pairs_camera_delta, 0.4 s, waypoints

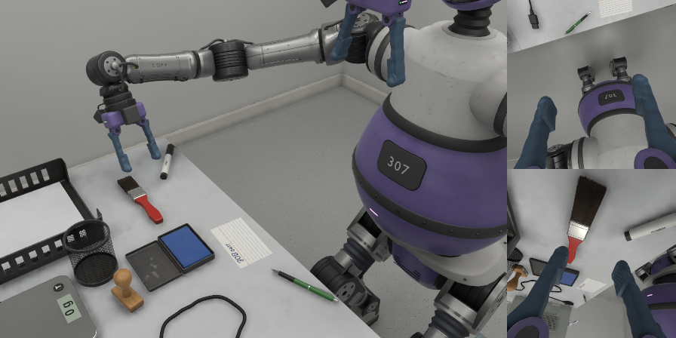R -256 -22 1056, 29 92 26, 74 -39 55, 60. L 172 -160 709, -1 80 59, -59 -48 64, 100. Camera 697, 1 -80 -60

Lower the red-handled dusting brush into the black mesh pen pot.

R: position x=-16 y=+23 z=-9 rotation rx=-0.6 ry=+5.7 rz=+2.1 | L: rotation rx=+0.1 ry=+0.0 rz=+0.0
